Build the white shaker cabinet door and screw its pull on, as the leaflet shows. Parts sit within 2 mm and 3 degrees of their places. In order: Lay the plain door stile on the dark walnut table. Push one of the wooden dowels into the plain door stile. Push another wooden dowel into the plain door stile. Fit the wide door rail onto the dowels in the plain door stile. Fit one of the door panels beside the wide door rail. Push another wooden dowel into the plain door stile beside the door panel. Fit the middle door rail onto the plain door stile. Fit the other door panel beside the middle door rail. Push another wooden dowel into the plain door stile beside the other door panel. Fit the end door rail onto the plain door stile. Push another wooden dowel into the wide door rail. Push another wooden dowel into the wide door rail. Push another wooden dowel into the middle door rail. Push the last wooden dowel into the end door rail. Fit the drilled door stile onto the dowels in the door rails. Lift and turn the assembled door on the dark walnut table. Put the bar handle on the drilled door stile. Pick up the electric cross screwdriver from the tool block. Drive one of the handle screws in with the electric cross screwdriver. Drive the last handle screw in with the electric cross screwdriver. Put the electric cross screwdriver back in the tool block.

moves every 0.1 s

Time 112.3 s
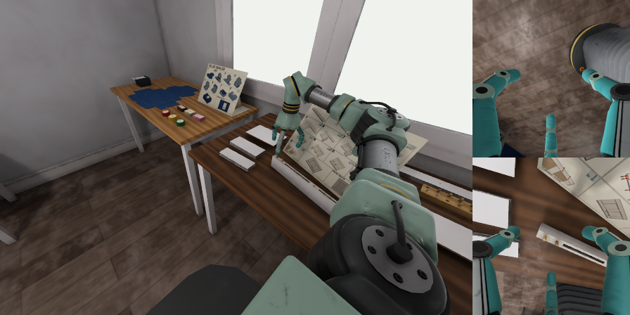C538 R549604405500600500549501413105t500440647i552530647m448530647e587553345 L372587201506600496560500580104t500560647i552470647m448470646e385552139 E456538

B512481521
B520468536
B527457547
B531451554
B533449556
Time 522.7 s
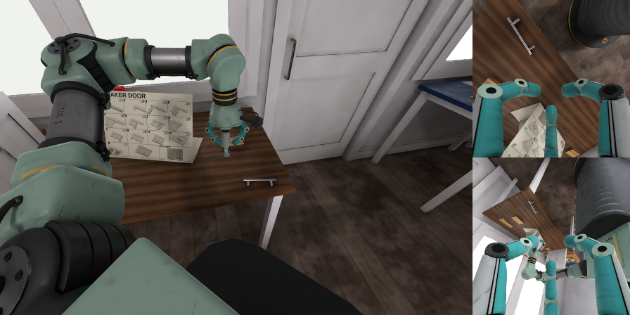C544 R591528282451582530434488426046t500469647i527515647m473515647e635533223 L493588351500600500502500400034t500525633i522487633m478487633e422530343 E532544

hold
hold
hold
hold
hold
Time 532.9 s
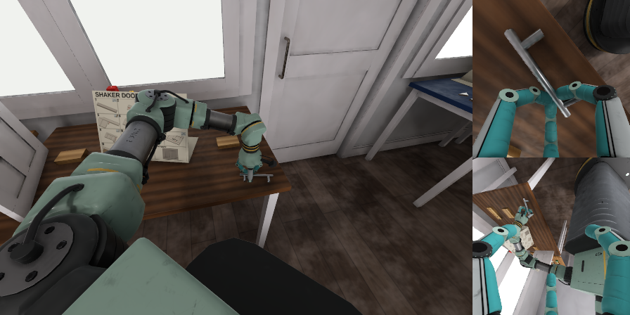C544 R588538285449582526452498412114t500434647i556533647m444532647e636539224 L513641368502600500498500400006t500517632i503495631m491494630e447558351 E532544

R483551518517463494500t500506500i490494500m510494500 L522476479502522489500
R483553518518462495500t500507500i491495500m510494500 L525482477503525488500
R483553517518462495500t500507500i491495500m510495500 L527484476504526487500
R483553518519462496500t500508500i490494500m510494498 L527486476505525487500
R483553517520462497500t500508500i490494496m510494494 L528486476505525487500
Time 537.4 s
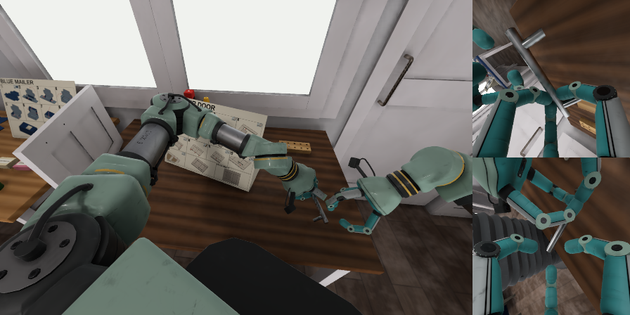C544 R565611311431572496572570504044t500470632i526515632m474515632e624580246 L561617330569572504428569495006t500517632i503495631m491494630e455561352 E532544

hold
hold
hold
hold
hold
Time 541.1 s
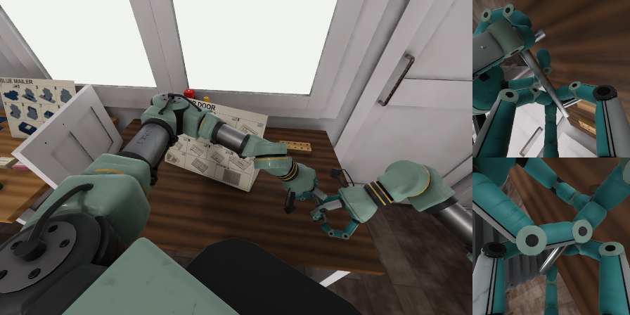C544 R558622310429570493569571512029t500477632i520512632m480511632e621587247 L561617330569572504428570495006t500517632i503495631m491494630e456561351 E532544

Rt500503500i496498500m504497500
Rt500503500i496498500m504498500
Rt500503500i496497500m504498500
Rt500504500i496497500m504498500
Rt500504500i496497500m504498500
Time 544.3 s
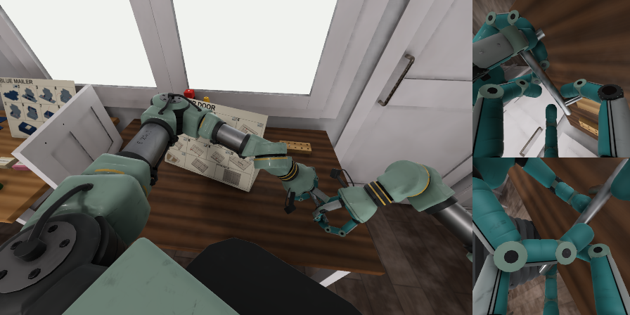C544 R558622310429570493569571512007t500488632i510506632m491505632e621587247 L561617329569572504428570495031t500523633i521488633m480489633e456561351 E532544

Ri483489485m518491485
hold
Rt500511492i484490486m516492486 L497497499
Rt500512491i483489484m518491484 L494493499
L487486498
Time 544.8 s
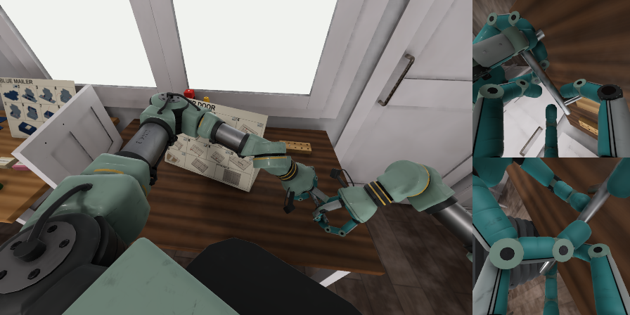C544 R557622310429570493569571512007t500488632i510506632m491505632e621587247 L560616329569572504428569495030t500523633i520488632m480489632e455560351 E532544

L479477498
Rm518491485 L474473498
L474472497
L479478497
L487486498
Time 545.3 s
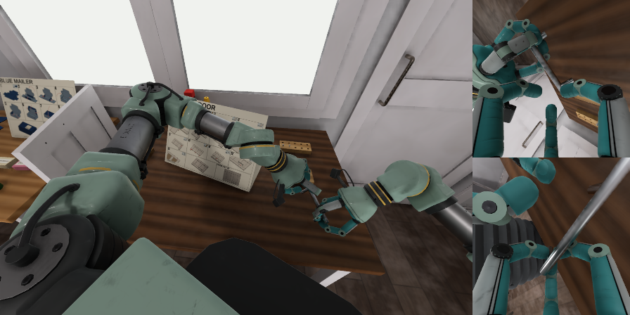C544 R558622310429570493569571512007t500488632i510506632m491505632e621587247 L552607329570572504428570495030t500523633i520488632m480489632e447554351 E532544

hold
hold
hold
L495498500496495501500
L489498501491490502500
L480497503483482503500
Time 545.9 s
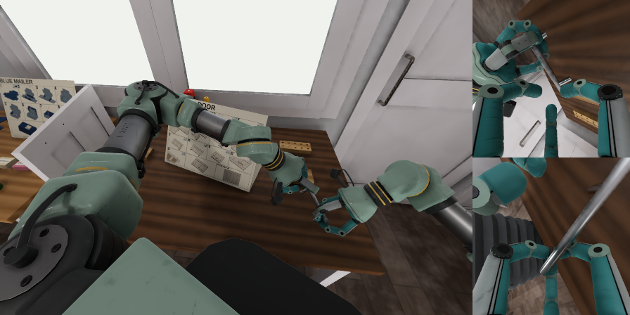C544 R558622310429570493569571512007t500488632i510506632m491505632e621587247 L550606329569573504428569490030t500523633i520488632m480489632e444553351 E532544

L473496505477475504500
L467496506473470505500
L465496506471467506500
L464496507471465507500
L464496507472464507500
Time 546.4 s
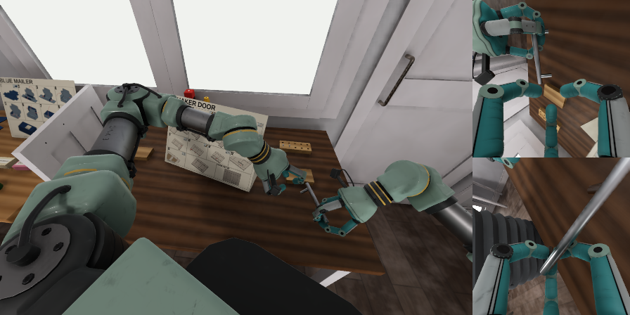C544 R558622310429570493569571512007t500488632i510506632m491505632e621587247 L538605332562578503438552442030t500523633i520488632m480489632e434554349 E532544

L464496507473463507500
L464496507473463507500
L464496507474462506500
L464496507475462506500
L464496507476461507500
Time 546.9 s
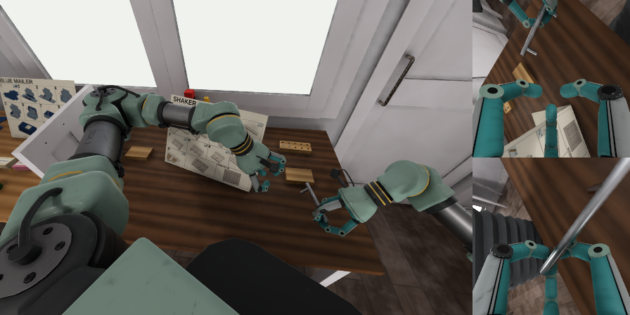C544 R558622310429570493569571512007t500488632i510506632m491505632e621587247 L523605335554584503475519405030t500523633i520488632m480489632e423554345 E532544

L464496507477461507500
L464496507477460507500
L464496507478460507500
L464496507479459507500
Re499500502 L464496507480459507500e479494489
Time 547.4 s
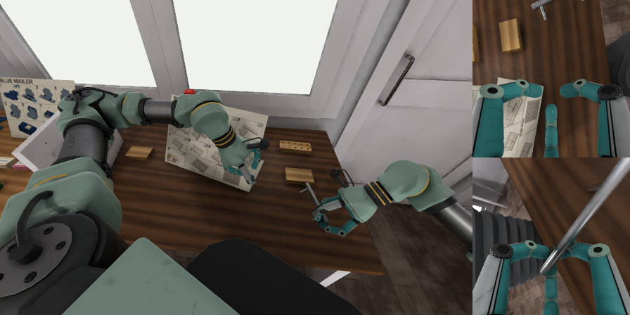C544 R558622310429570493569571512007t500488632i510506632m491505632e621587247 L509604338544590502528489405030t500523633i520488632m480489632e413554341 E532544

L464495507481459507500
Rt500512492m518492484 L464495507482458507500
L464495507483458507500
L464496507484457507500
L464496507485457508500
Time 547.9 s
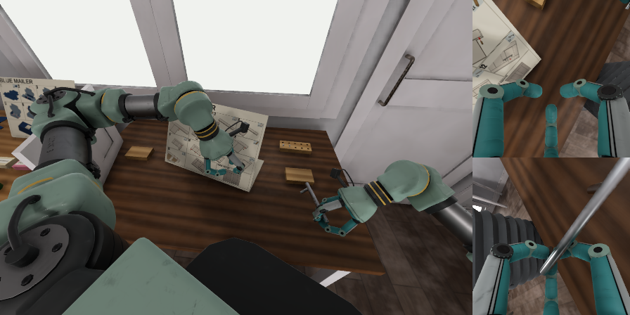C544 R558622310429570493569571512007t500488632i510506632m491505632e621587247 L494602342535594502575473440030t500523633i520488632m480489632e404552335 E532544

L465496507486457508500
L465496506487457508500
L465496507488456507500
L465496507489456507500
L464495507489455507500
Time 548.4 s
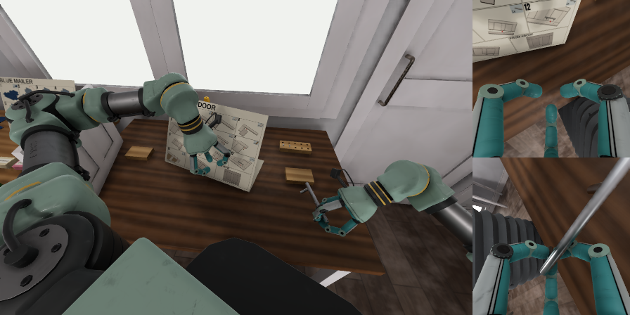C544 R558622310429570493569571512007t500488632i510506632m491505632e621587247 L480602345524597502597476498030t500523633i520488632m480489632e397552330 E532544

L464496507490455508500
L464496507491455508500
L465496507492455508500
L465496507493455508500
L465495506494455508500
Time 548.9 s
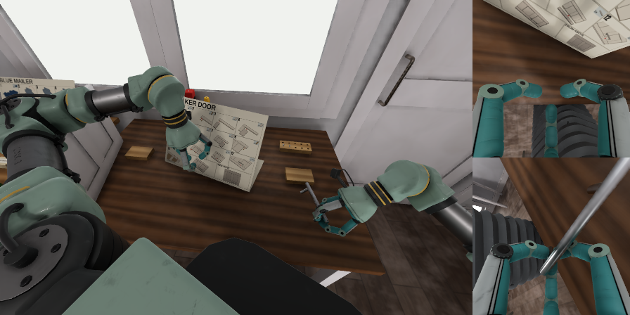C544 R558622310429570493569571512007t500488632i510506632m491505632e621587247 L466601348514599501581489557030t500523633i520488632m480489632e392552325 E532544

L465496507495455508500
L465496506497456508500
L466496506498457508500
L471496505498463507500
L478497504499471505500
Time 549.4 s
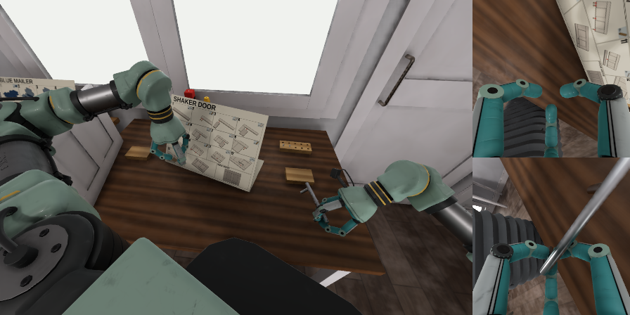C544 R558622310429570493569571512007t500488632i510506632m491505632e622587247 L452600351503600500536499593030t500523633i520488632m480489632e387552320 E532544

L487498502499482503500
L493498500500491502500
hold
hold
hold
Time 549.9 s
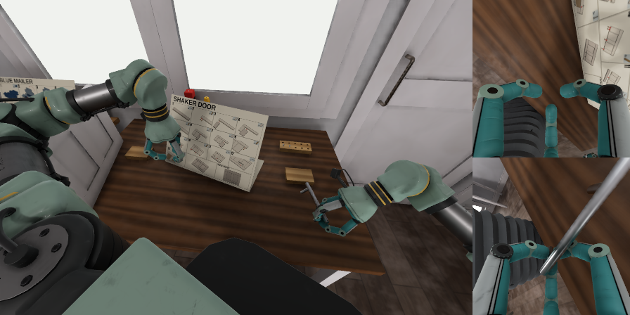C544 R558622310429570493569571512007t500488632i510506632m491505632e622587247 L448599352500600500520500598030t500523633i520488632m480489632e387552319 E532544

hold
hold
hold
L502498498
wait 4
L500499499t500502502i502499502m498499502
Lt500513510i512493511m487492511
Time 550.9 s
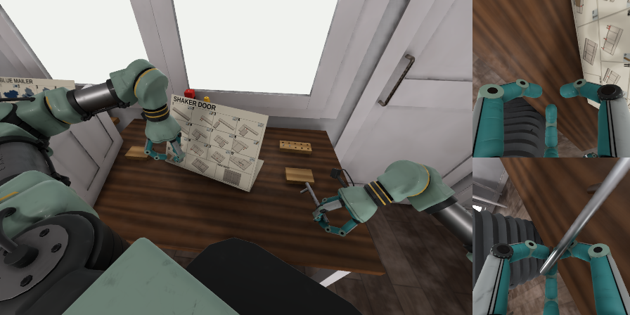C544 R558622310429570493569571512007t500488632i510506632m491505632e622587247 L448599352500600500521500598031t500524633i521488633m480489633e387552320 E532544

Lt500535516i531482517m469482517
Lt500548512i543475512m456475512
Lt500543504i538478503m462478503
Rt500511493i482489483m519493484 Lt500526498
hold
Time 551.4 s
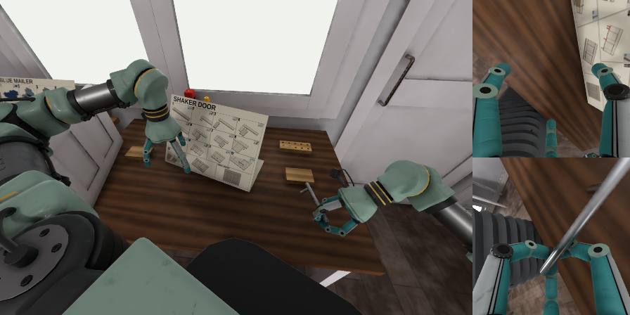C544 R558622310429570493569571512007t500488632i510506632m491505632e622587247 L448599352500600500521500598141t500579648i568461648m432461648e387552319 E532544

hold
hold
R501497499 L500496498
R501492499e499494501 L500492498e501492501
R500485499e499486501 L500484498e501484502
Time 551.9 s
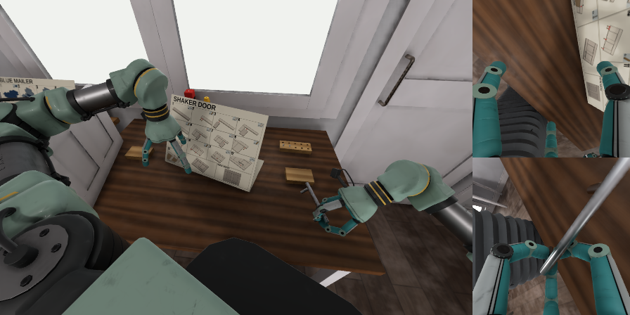C544 R558622310429570493569571512007t500488632i510506632m491506632e622587247 L448599352500600500521500598142t500582647i571459647m430459647e387552319 E532544

R500476498e499477501 L500476499e502475502
R500468498e500470502 L500468499e502471502
R500464498e500468502 L500465498e502470503
R501464498e500468502 L501464498e502470503
R500466498e499469502 L501467498e502470503
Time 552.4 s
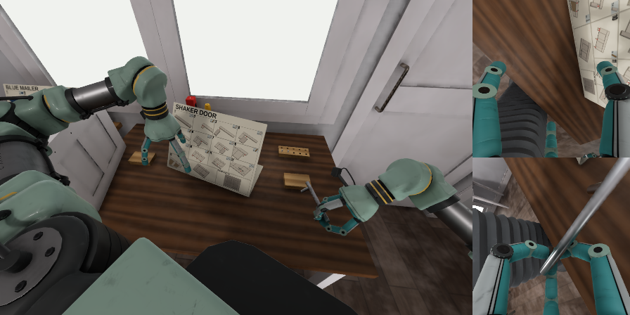C544 R558620310429570493569571512007t500488632i510506632m491506632e622587247 L448598352500600500521500598142t500582647i571459647m430459647e387551319 E532544

R500467499e499469502 L501467499e502469502
R500468499e499469502 L500468499e502469502
R500470499e499470502 L500469499e502470502
R500470498e499470501 L500470498e502471502
R500469498e499470501 L500469498e502470502
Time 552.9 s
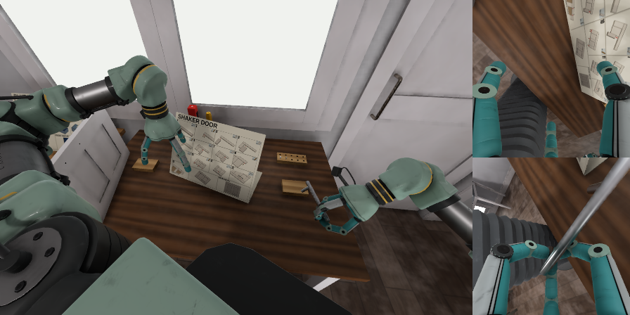C544 R558620310429570493569571512007t500488632i510506632m491506632e622587247 L448598352500600500521500598142t500582647i571459647m430459647e387551319 E532544

R500468498e499469501 L500468498e502469502
R501470498e499469501 L500469498e501468502
R501475498e498472501 L500474498e501469501
R501483498e498480501 L500482498e501478501
hold
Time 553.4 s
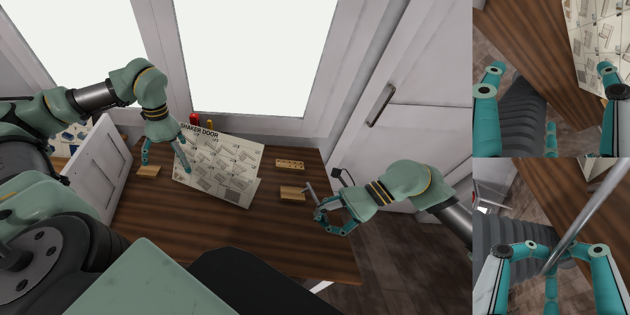C544 R558622310429570493569571512007t500488632i510506632m491506632e622587247 L448599352500600500521500598142t500582647i571459647m430459647e387552319 E532544

R500496499
hold
R500497499
hold
hold
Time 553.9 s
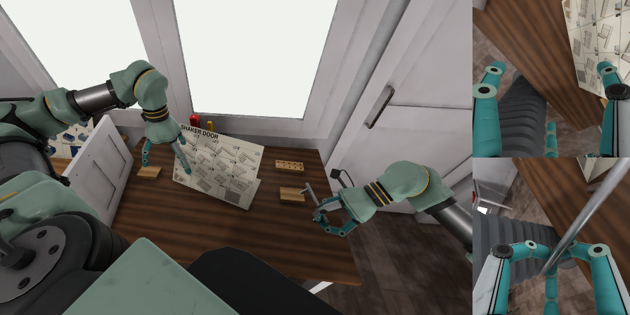C544 R558622310429570493569571512007t500488632i510506632m491506632e621588247 L448600352500600500521500598142t500582647i571459647m430459647e386552319 E532544

hold
B498502496
B495506489
B491511479
B487515469
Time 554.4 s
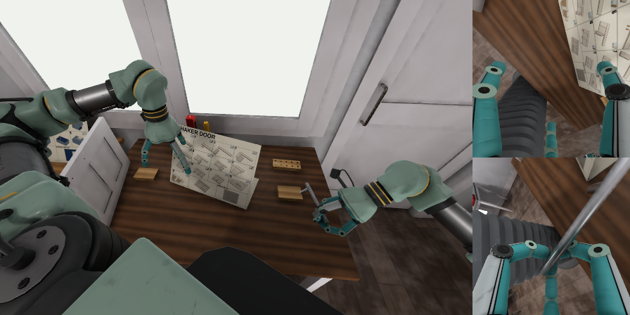C544 R557622310429570493569571512007t500488632i510506632m491506632e621588248 L448599351500600500521500598142t500582647i571459647m430459647e385552317 E532544

B482520460
B479525452
B476529444
B473533437
B470537430
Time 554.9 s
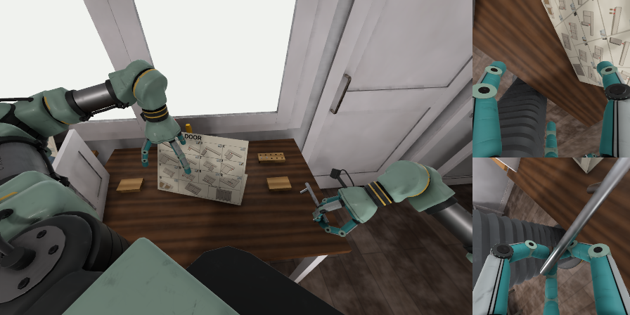C544 R558622310429570493569571512007t500488632i510506632m491506632e623588251 L448599352500600500521500598142t500582647i571459647m430459647e386552317 E532544

B469540425
B467542420
Ri482488482 B465544417
B464545414
B464546412
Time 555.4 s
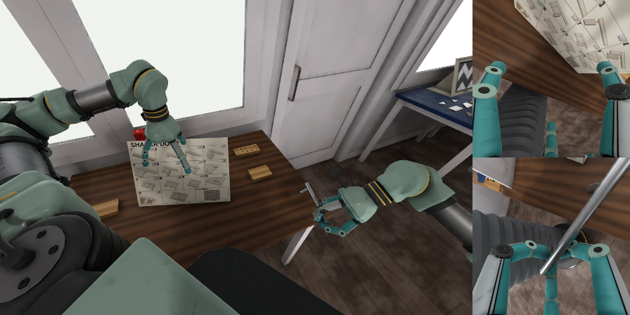C544 R558622310429570493569571512007t500488632i510506632m491506632e623588252 L448599352500600500521500598142t500582647i571459647m430459647e386552317 E532544

B464547412
B464547412
L500499500 B465546414
B466544417
B467542421
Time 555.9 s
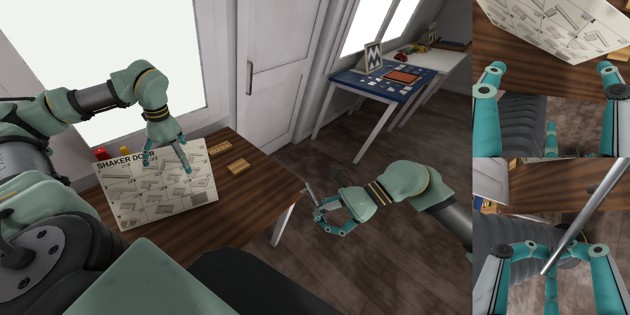C544 R558622310429570493569571512007t500488632i510506632m491506632e624588252 L448600352500600500521500598142t500582647i571459647m430459647e387552317 E532544

B469539425
B471536431
B473532438
B476528445
B480524453
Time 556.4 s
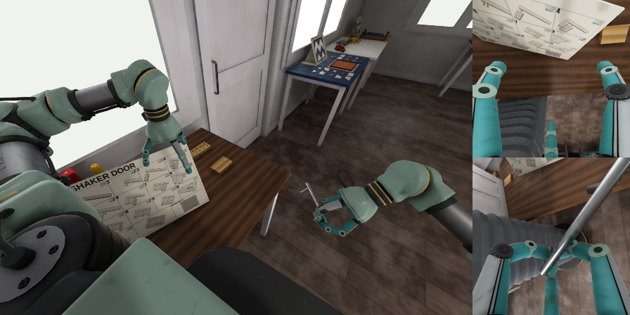C544 R558622310429570493569571512007t500488632i510506632m491506632e623588250 L449599352500600500521500598142t500582647i571459647m430459647e388552318 E532544

B484520461
B487516470
B491511480
B495505490
hold
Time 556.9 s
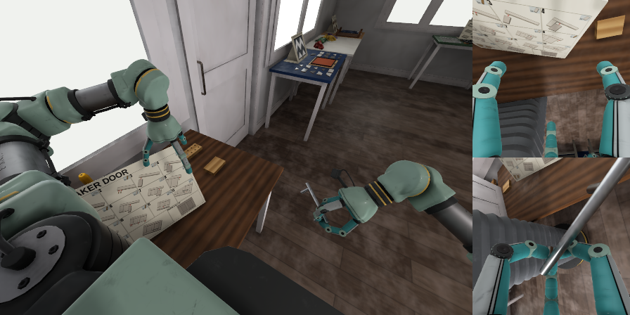C544 R559622310429570493570571512007t500488632i510506632m491506632e623588247 L449600352500600500521500598142t500582647i571459647m430459647e388552320 E532544

hold
hold
hold
hold
hold
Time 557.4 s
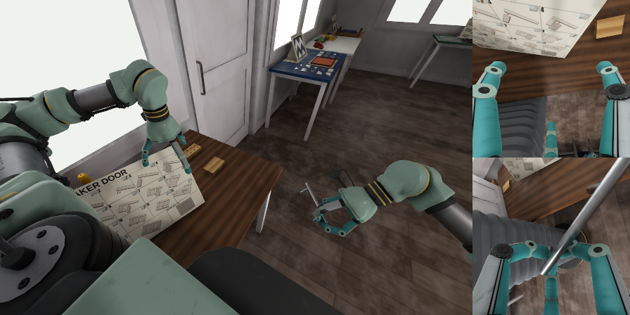C544 R558622310429570493569571512007t500488632i510506632m491506632e621588247 L448599352500600500521500598142t500582647i571459647m430459647e386552319 E532544

hold
hold
hold
E503500
E522498
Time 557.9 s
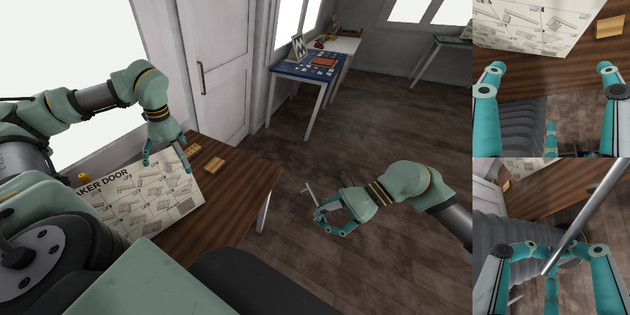C544 R558622310429570494569571512007t500488632i510506632m491506632e621588246 L449599352500600500521500598142t500582647i571459647m430459647e387552320 E532544

Rt500510494i481488481 E551496
E580494
E594493
E585494
E557496
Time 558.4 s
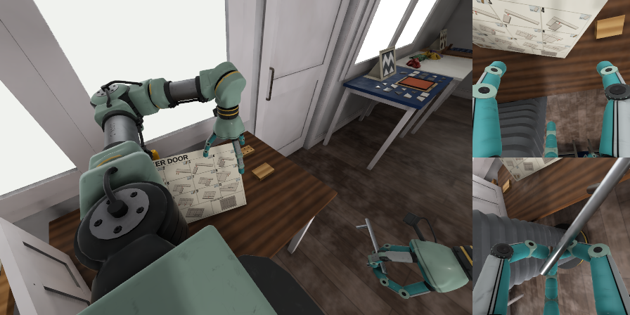C542 R584623282432570521569571485007t500488632i510506632m491506632e619588199 L499600362500600500556500583142t500582647i571459647m430459647e429552355 E554542

hold
hold
hold
hold
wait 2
L490494502500493500500t500495500i496502500m504502500
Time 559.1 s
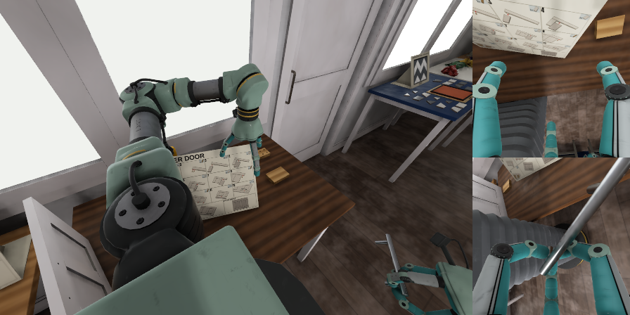C542 R588623276433570525568571480007t500488632i510506632m491506632e617588192 L508600362500600500562500579142t500582647i571459647m430459647e438552360 E558542

L480489506500485500500t500488500i490506500m510506500
L465482513500473500500t500489500i490505500
L453478518500464500500t500491499i491505499m509505499
L444477521500458500500t500494499i491505499m509505499
L439479523500454500500t500495500i491505500m509505500
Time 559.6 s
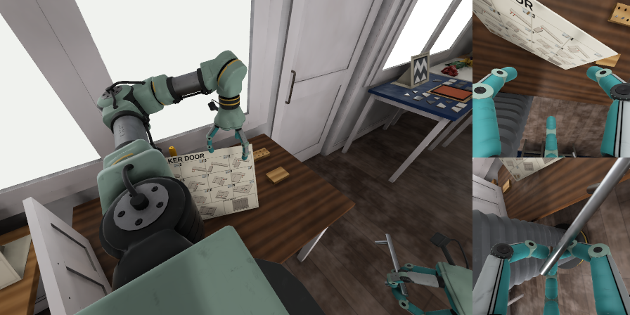C542 R588623276433570525568571480007t500488632i510506632m491506632e617588192 L492594368501600500525500597113t500566646i555468647m445468647e427553354 E558542

L438483523500453501500t500494500i490506500m510506500
L438488524500452501500t500493500i490506500m511506500
L438492523500453501500t500492500i490506500m510506500
L438496523500453501500t500492500i496503500m504502500
L438497524501453501500t500492500i496503500m504503500e473496474
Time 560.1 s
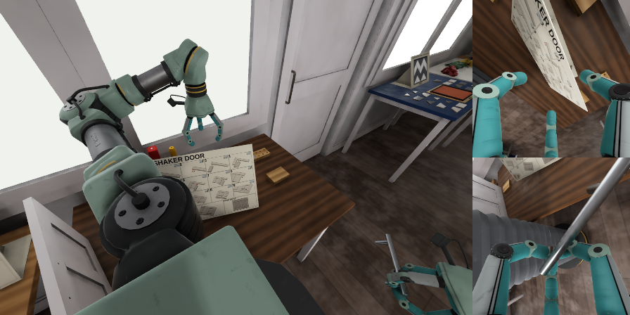C542 R588623276433570525568571480007t500488632i510506632m491506632e617588192 L468590378501600499462501592087t500555647i543475647m457475647e413553343 E558542

L437498524500452501500t500492500i496502500m504502500e476491475
L437498524501452501500t500491500e479489477
L438498524500452501500t500498500i493504499m507504499
L438499524501452501500t500498500i499500500m501501500e487492484
L438501524501453501500t500495499i495503499m505503499e490493487
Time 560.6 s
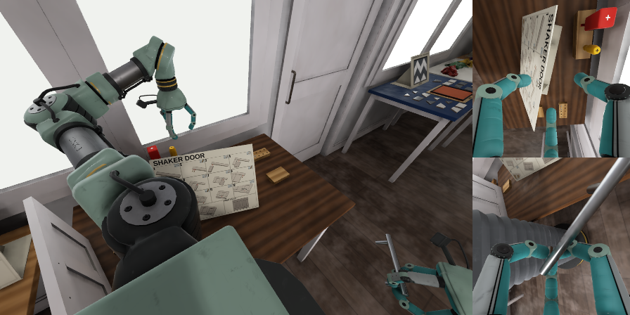C542 R588623276433570525568571480007t500488632i510506632m491506632e618588192 L447590387500600499417501556073t500548647i537478646m463479646e404550334 E558542

L437507524501453501500t500498500i502499500m498499500e492500490
L438516524501453500500t500499500
L438529523501452500500
L438542523500453500500
L441555522500455501500
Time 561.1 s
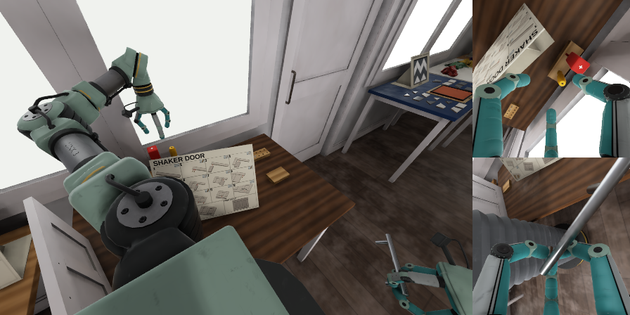C542 R588623276433570525568571480007t500488632i510506632m491506632e618588192 L420600398501600499401501488074t500545646i539478646m461478646e402553331 E558542

L445561521500459501500e508534508
L456557517501466501500
L466546512501474501500
L479528507501484501500
L489513502
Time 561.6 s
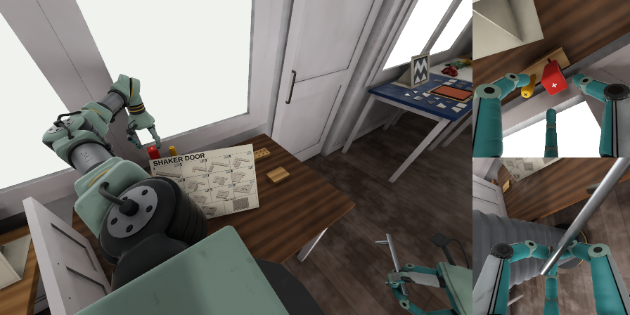C542 R588622276433570525568571480007t500488632i510506632m491506632e618588191 L405619404500600499413500450074t500545646i539478646m461478646e405564333 E558542

hold
hold
hold
hold
L499506500
L498514501
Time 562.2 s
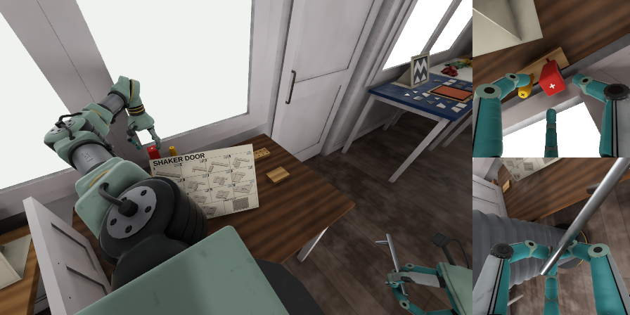C542 R588622276433570525568571480007t500488632i510506632m491506632e618588192 L404620404500600500414500449074t500545646i539478646m461478646e405564333 E558542

L498527502
L498538501
L499546500
L499550499501500500500e509528503
L500547499
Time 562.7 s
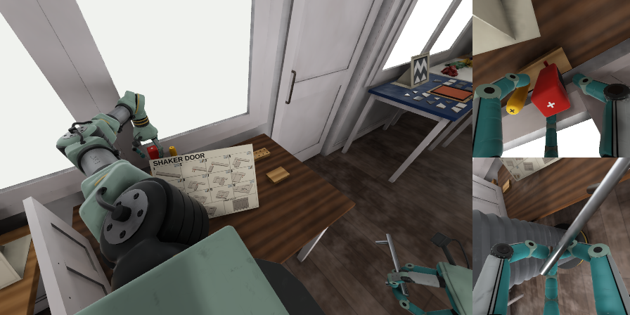C542 R588622276433570525568571480007t500488632i510506632m491506632e618588192 L403635405500600500414499449074t500545646i539478646m461478646e407571335 E558542

L500541499
L500531498
L500521498
L500512498
hold
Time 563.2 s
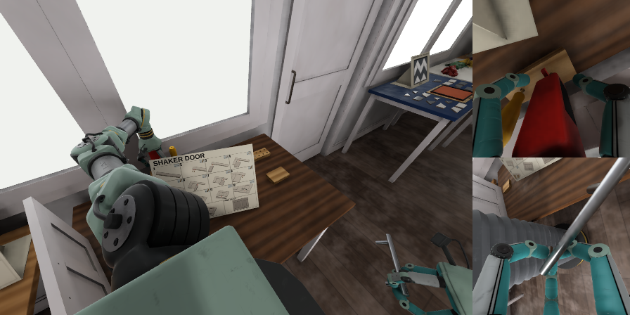C542 R588623276433570525568571480007t500488632i510506632m491506632e618588191 L404648405500600500414500449074t500545646i539478646m461478646e410578335 E558542

hold
hold
hold
Lt500495500i496502500m504502500
hold
Lt500495500i496502500
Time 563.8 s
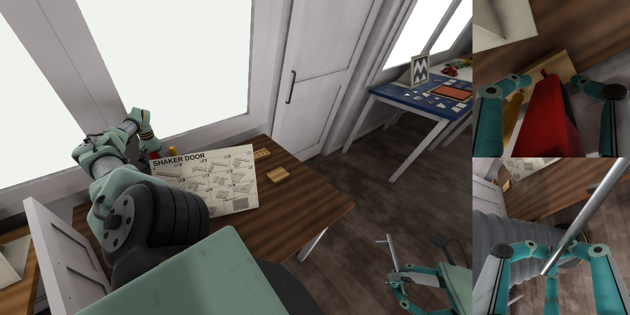C542 R588623276433570525568571480007t500488632i510506632m491506632e618588192 L404649405500600500414500449067t500541646i536479646m464479646e410578335 E558542

Lt500495500i496502500m504502500
Lt500495500i496502500m504502500
Lt500495500i496502500m504502500
Lt500495500i496502500m504502500
Lt500495500i496502500m504502500
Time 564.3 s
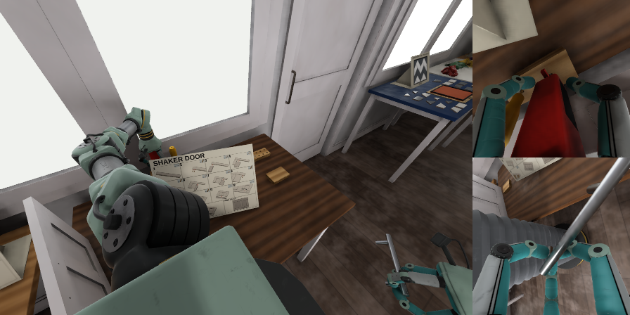C542 R588623276433570525568571480007t500488632i510506632m491506632e618588192 L404649405500600500414500449054t500534646i531482646m469482646e410578335 E558542

Lt500495500i496502500m504502500
Lt500495500i496502500m503502500
Lt500495500i496502500m503502500
Lt500498500i501500500m500501500
Lt500492497i490506496m511506496
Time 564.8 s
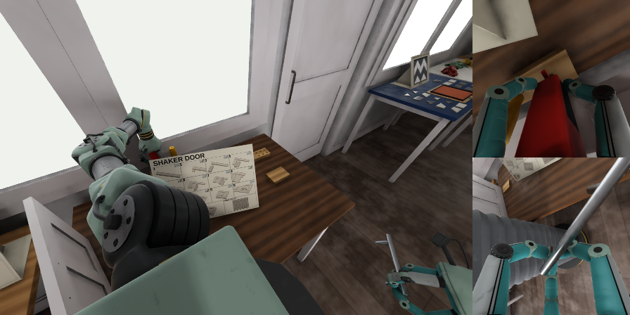C542 R588623276433570525568571480007t500488632i510506632m491506632e618588192 L404649405500600500414500449046t500529647i528483647m472484646e410578335 E558542

Lt500484493i479513490m522513490
Lt500477489i470517484m529517484
Lt500479490i472516485m528515485
Li472515486m527515486
hold
Lt500480491
Ri480488480m518494485 Lm528514486
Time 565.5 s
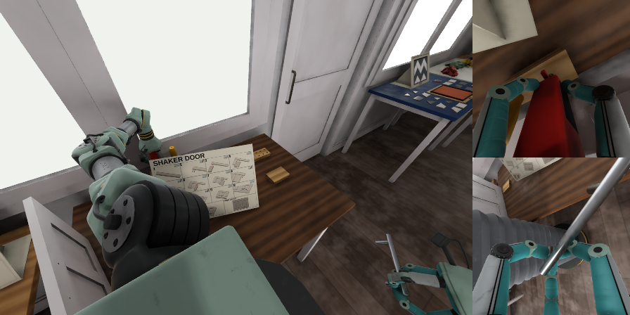C542 R588622276433570525568571480007t500488632i510506632m491506632e618588191 L404649405500600500414500449041t500526645i526485645m474486645e410578335 E558542

hold
hold
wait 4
L500496498
hold
hold
